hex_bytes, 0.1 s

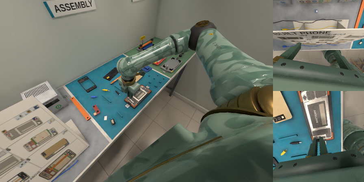R -38 449 327, -1 100 1, 76 1 -65, 9. L -443 230 -35, 0 100 1, 83 0 55, 110. Base. Camera 1328, 0 78 63, 100 0 0

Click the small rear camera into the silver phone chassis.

7EA8098438077FB80BFFA800800800800800800000800800800
